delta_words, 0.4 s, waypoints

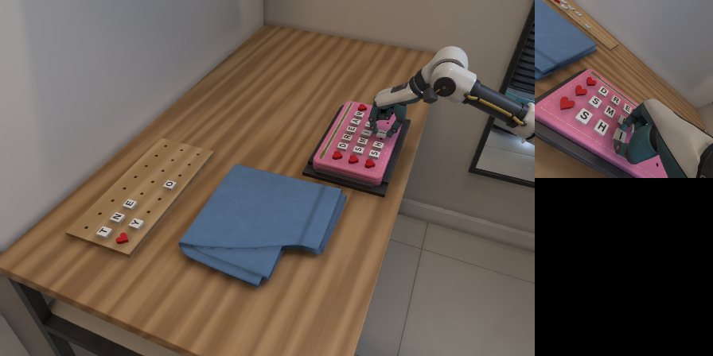R 294 642 933, -3 100 0, -91 -3 40, 10, tips 15 30 124, 15 65 125, 7 45 63, -10 42 56, -22 42 51. Base. Camera 710, 0 65 76, 100 0 0

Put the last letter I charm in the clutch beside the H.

R right 1 down 8 close 10t501508498i501493498m500500500r500499501l501499501 B500500500
